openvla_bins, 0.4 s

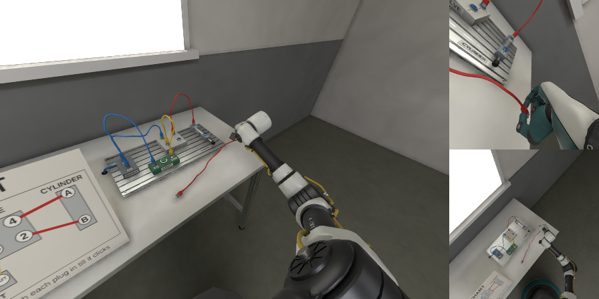R 87 -41 835, 12 60 79, -47 -67 58, 3, tips 17 33 106, 18 59 108, 7 44 63, -10 41 57, -21 41 52. Base. Head -41 36. Camera 565, 7 -76 -65

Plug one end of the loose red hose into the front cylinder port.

95 111 128 109 105 175 0 128 128 128 128 128 128 128 128 128 128 128 128 128 129 127 128 128 128 128 128
